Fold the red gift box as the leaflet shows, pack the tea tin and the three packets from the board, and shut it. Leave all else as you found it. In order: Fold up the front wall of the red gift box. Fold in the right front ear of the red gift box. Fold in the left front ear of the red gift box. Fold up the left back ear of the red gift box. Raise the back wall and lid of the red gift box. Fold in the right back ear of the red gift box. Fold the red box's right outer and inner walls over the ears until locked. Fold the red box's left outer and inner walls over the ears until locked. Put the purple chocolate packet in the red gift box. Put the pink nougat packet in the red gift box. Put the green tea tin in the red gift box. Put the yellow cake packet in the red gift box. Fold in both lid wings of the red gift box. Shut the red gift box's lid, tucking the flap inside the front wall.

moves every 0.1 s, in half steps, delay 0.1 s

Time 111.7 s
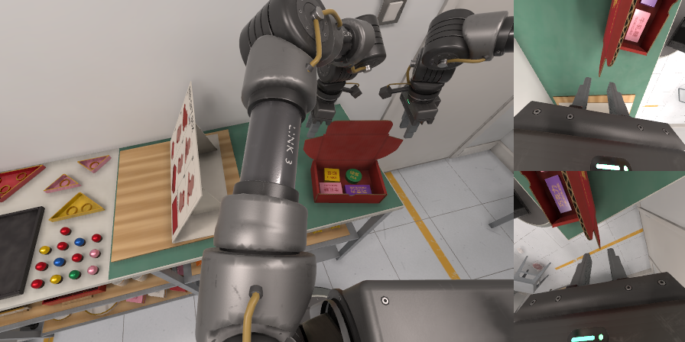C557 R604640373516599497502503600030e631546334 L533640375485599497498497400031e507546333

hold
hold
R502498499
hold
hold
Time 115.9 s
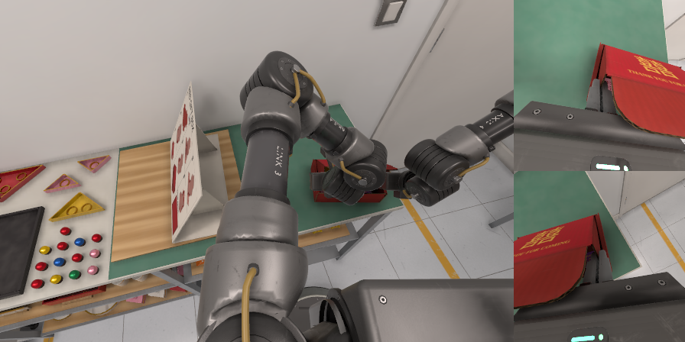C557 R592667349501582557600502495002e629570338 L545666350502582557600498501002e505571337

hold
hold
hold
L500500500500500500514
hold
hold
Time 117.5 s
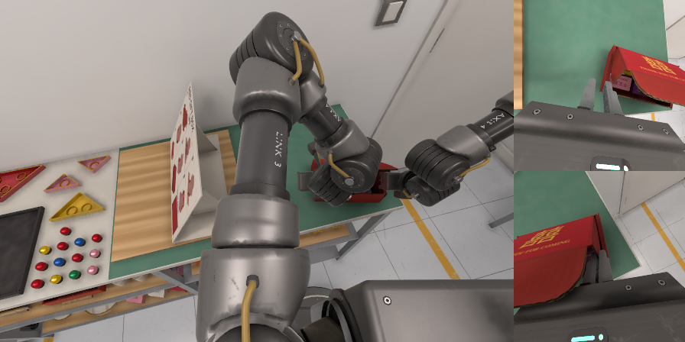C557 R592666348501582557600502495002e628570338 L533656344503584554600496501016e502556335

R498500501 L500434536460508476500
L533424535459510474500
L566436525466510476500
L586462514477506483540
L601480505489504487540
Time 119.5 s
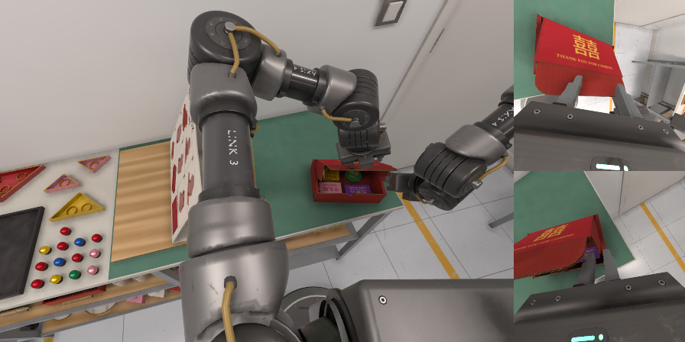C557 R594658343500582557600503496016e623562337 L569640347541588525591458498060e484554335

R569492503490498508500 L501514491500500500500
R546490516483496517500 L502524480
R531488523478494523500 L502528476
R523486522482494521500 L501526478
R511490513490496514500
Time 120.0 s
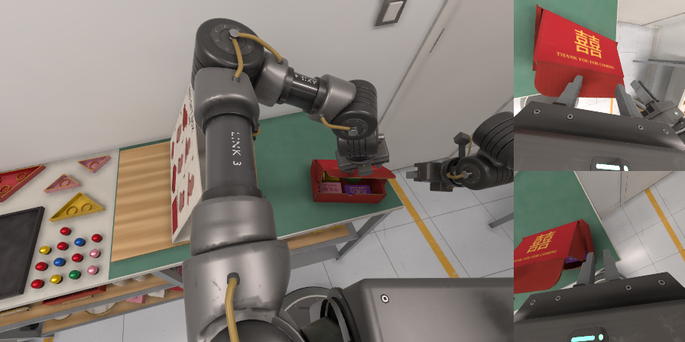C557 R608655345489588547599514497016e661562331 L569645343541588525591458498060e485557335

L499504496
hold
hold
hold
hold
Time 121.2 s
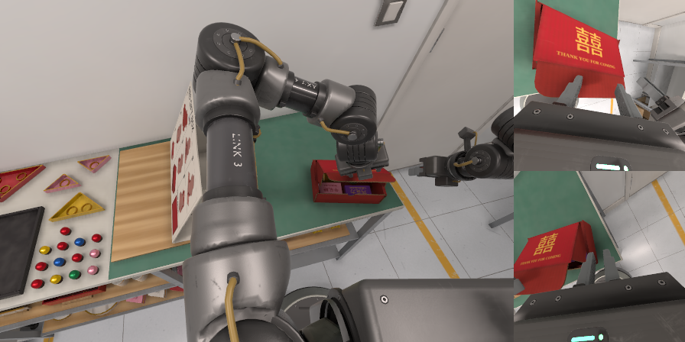C557 R608654347485589544598517498016e673563325 L569646342541588525591458498060e485558335

R431492586489476493540e444484526 L494572464
R403500574487474494540 L494574472
R386510555488474491540 L497570480e507560502
R383522541488476491539 L497560486e504550501
R388540527489476493500 L497536492
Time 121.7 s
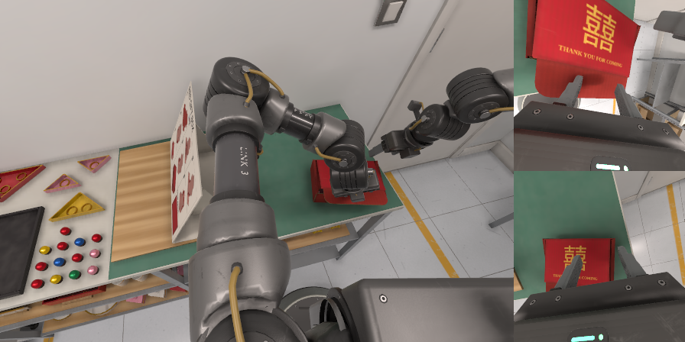C557 R587655365484594531598511519073e655561333 L568664335541588525591458499060e487573336

R400554516489476493500 L499514496
R432562507491476493500
R465562502491476493500
R492540501494484496500
hold
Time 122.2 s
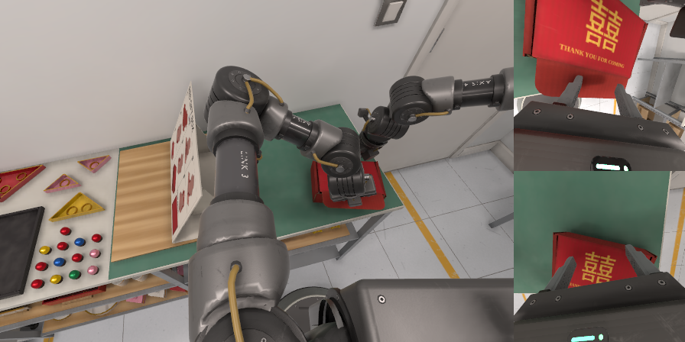C557 R568669368485597518592507538091e630571338 L568667334541588525591458498060e487577336

hold
hold
R500500500
R499508498500502500500
R499520492500504500500
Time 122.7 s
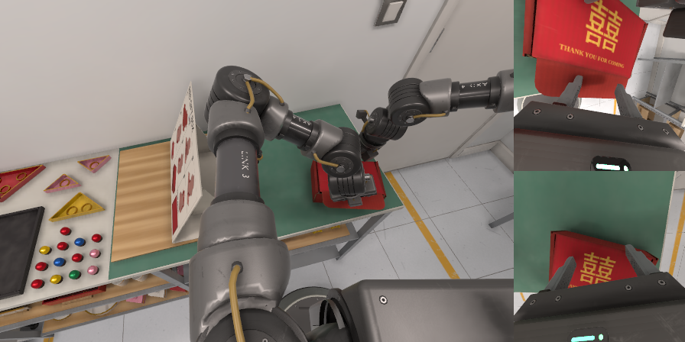C557 R568669369485597518592507539091e629572338 L568667334541588525591458499060e487576336

R500526489 L500510489
R500524494 L500528470
R501518497 L500546464
R500516500 L498554477
L499558490
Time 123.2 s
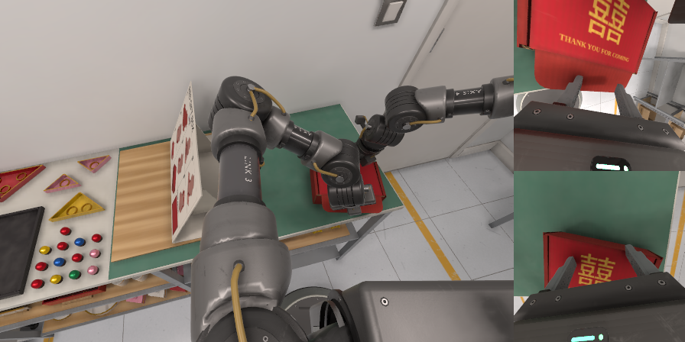C557 R568674367486597519593506537090e629575338 L568673330541587526591458498060e488581336

L499566496
L499560504e493544492
L499552509
R500514500496500506500 L501538515
R500512500 L501526521
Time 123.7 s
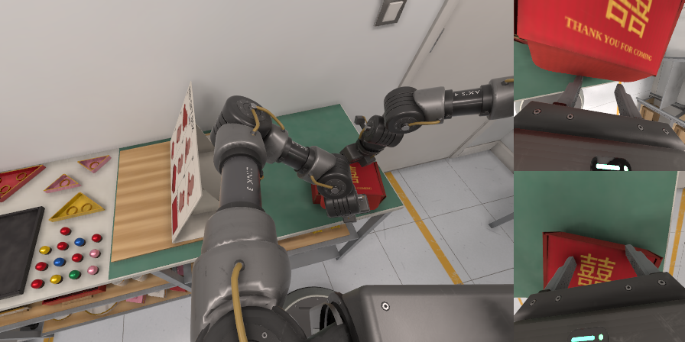C557 R568674367486597520593505538091e628575338 L567684329540588526591459498060e488591335

R499510498493500511500 L502498525
R499506498493500515500 L504480524
R501504496491500518500 L505466521
R501502496490500520500 L504456518
R501500496487500524500 L502452516
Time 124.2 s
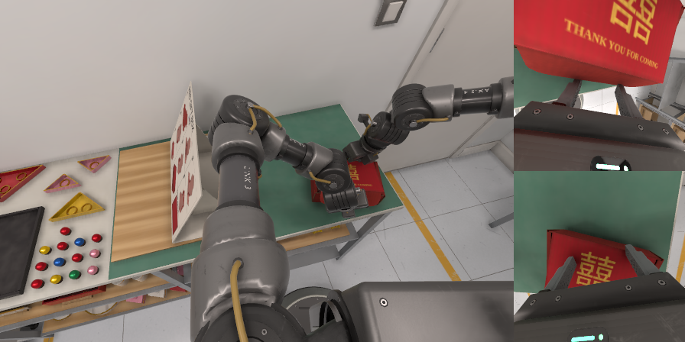C557 R569672368479596517592514537091e633575338 L568682333541588525591458499061e486591335

R501498496488500526500 L502454516
R502500495488500521500 L502458518
R501502496491500516500 L504462522
R500504494493502511500 L502470525
R500508494 L501480527e494480502
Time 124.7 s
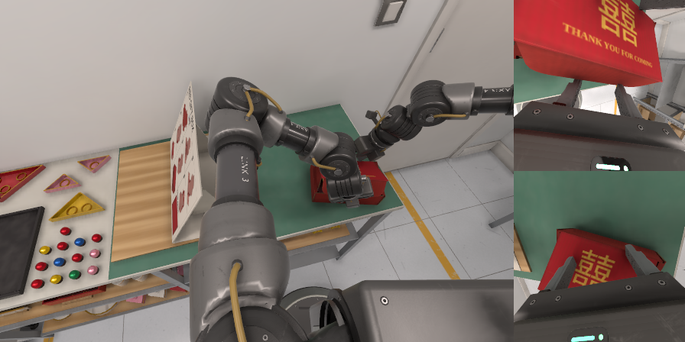C557 R569670368464593511588530537091e643577336 L568671336541588525591458499061e486582336

L503490527e495484504
L502496523
L502498516
hold
hold
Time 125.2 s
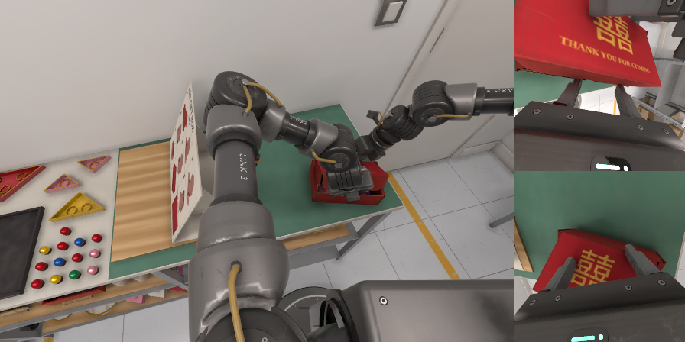C557 R569670368463592511588531536091e645578336 L568670340541588525591458498060e486579336

hold
R498510494 L501500504502482499500
R496512495 L503502503502464499500
R496514495497502497500 L507504495500452500500
R500516494499502492500e482498502 L507508491500452500500
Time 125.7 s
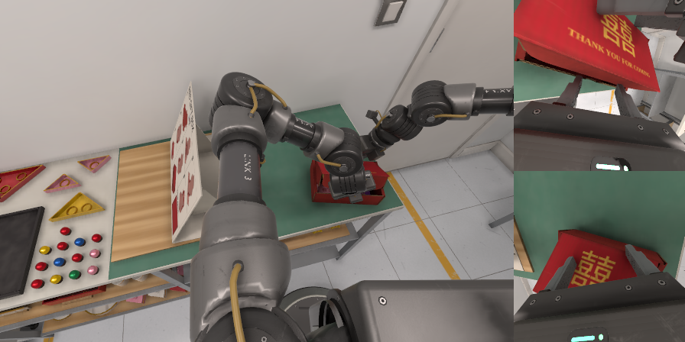C557 R569670369463592511588531536091e644578336 L569670339537587531590457512060e488580336

R499518492500502489500e470498506 L506516494501468502500
R499522492502502487500e466496506 L501522497501484502500
R497524492502502482500e459498504 L498526501
R497524492502502482500 L496528501
R498524494501502485500 L498524501
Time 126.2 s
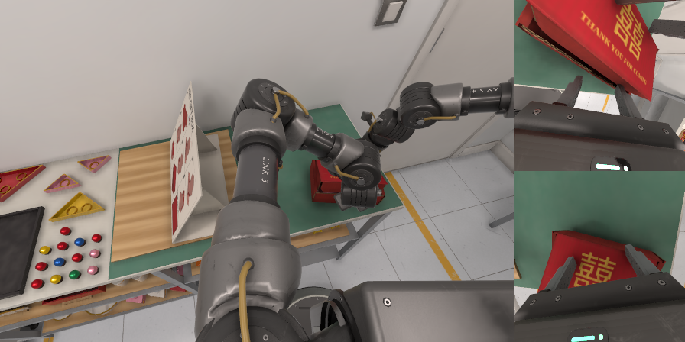C557 R568672368475596516591518537090e637575337 L570675336530588537586458529060e498583336

R499524496502502487500 L497516499
R501526496504502486500 L497506492
R499526496503502484500 L498498484501500497500
R499528496502502482500 L495492468501506497500e505496502
R499526498503502484500 L489486457500516500500
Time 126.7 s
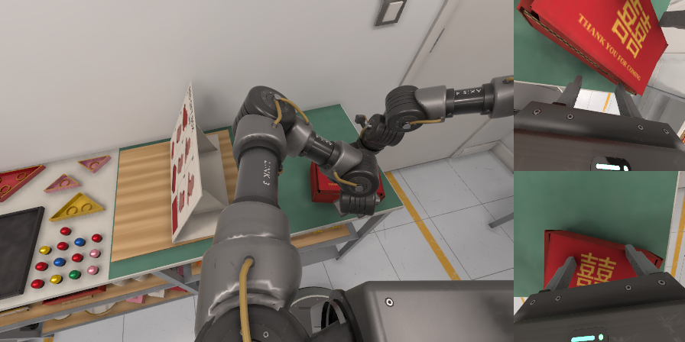C557 R568674368487597519593505537090e628575338 L569677333531588537586458528060e499587336

R499524498502502489500 L479470459500530500500
R499520498502500493500 L463454468500542500500
L447446483500544500500
L444446492500538500500
L463464498498524501500
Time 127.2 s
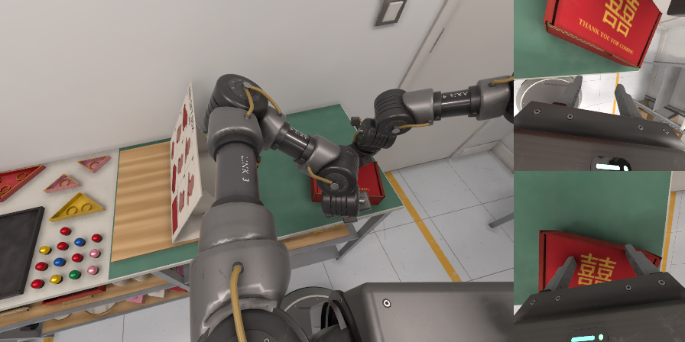C557 R568675368493597522593498537090e622575338 L560667324540587527591458501060e486580336

L485486501
hold
R502518499501500496500
L499502504
R501506497 L492494503499500503500
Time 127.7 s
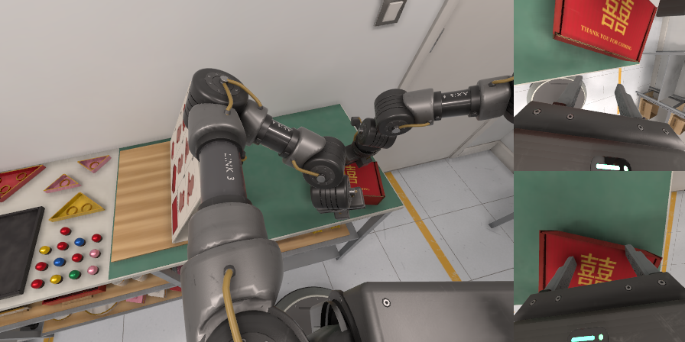C557 R568675368493597522593498537090e622575338 L557664323542588523591458494060e477576335

R501484497 L483482500497500510500
R509450495499504498500 L471470497495502517500
R525412487498512501500e532432499 L464462494496502518500e526422501
R551402469496524506500e564426496 L463458492497502520500e520420497
R577414454491538510500e596440489 L464460494497502520500e520428495
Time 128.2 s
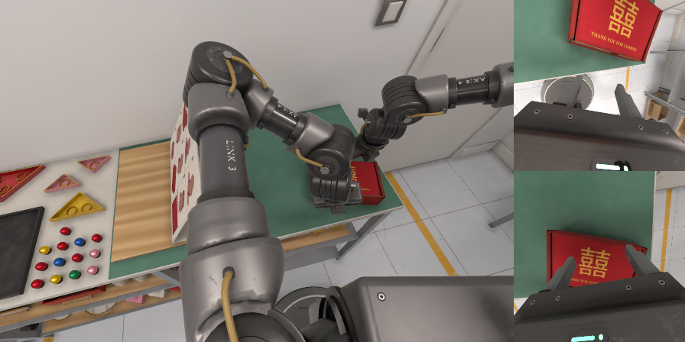C557 R571663366495598521595499531091e625568338 L551657323532592520595468494060e480565335

R585436451488548513500e611460484 L471466495494502519500
R576452458486550515500e599474480 L478474497494502519500
R553470471488540513500 L483482500496500514500
R524486485493520505500 L491492499498500507500
hold
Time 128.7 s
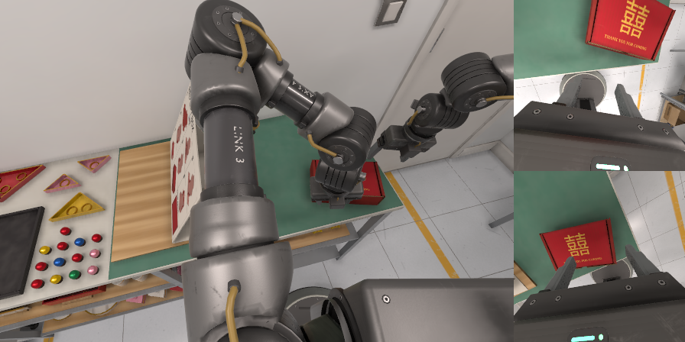C557 R589649356490598515599511495091e649557334 L545650322519597517598482494060e485550334

hold
hold
hold
hold
R502500499 L502500499
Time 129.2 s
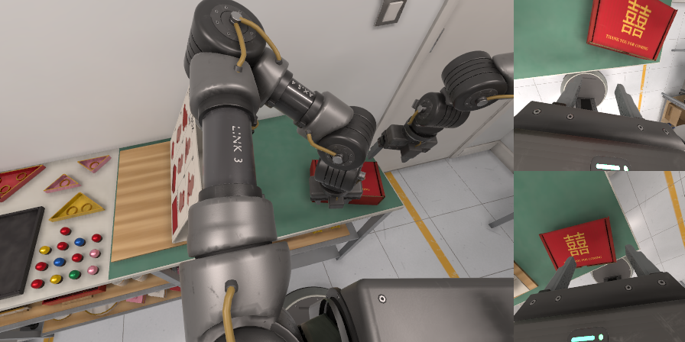C557 R589649356491599514599510494091e650557334 L544650322518597516598482494060e485550334

R502500499
hold
hold
L502500499
hold
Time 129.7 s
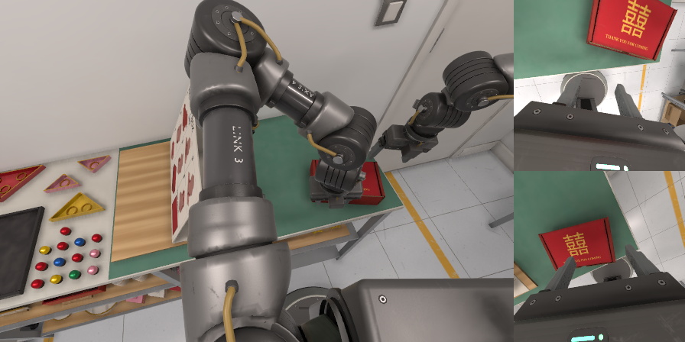C557 R589649356491599514599510494091e650557334 L544650322518597516598482494060e485550334

hold
hold
hold
hold
hold
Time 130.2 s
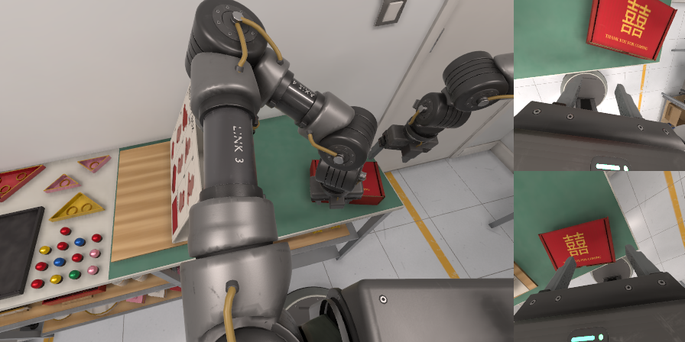C557 R589649356491599514599510494091e650557334 L545650322518597516598482494060e485550334

hold
hold
hold
hold
hold
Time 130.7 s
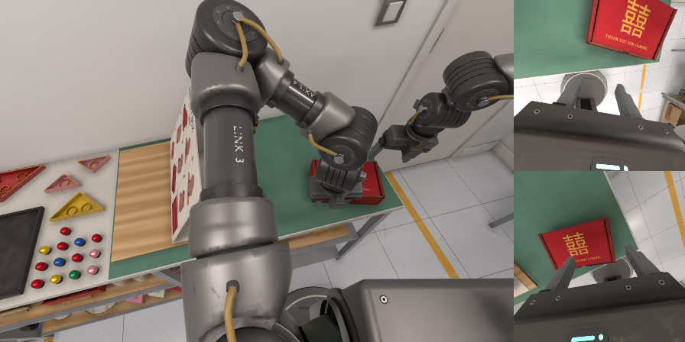C557 R589649356491599514599510494091e650557334 L545650322518597516598482494060e485550334

done
